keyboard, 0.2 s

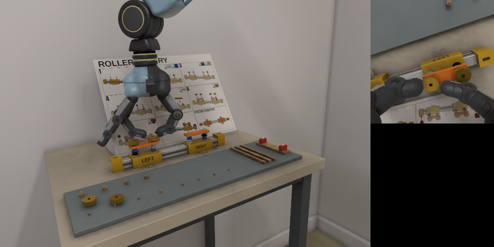R -96 201 656, 0 100 0, -99 0 -16, 24, tips 0 -25 158, 30 118 163, 0 22 160, -30 116 164. Camera 272, -1 26 97, 100 5 0

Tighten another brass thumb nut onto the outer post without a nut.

> a3 r11 s16 q10 x1 index 0 5 -4 ring 0 3 -2
